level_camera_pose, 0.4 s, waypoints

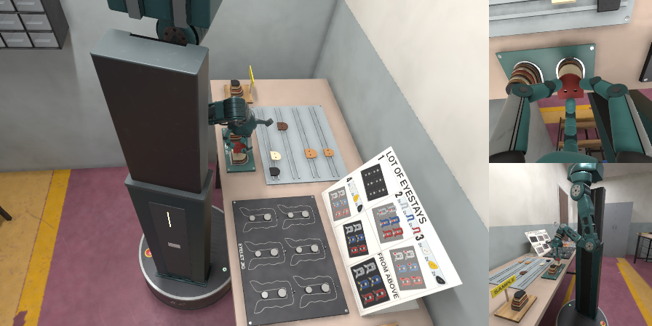R 68 893 756, 0 100 0, -46 0 -89, 34, tips 0 -24 152, 22 13 152, -22 13 153. Base. Camera 979, 8 80 60, 100 -10 0
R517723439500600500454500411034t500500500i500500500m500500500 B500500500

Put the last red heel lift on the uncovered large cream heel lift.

R517726439500600500454500411020t500507497i488493495m512493495 B500500501
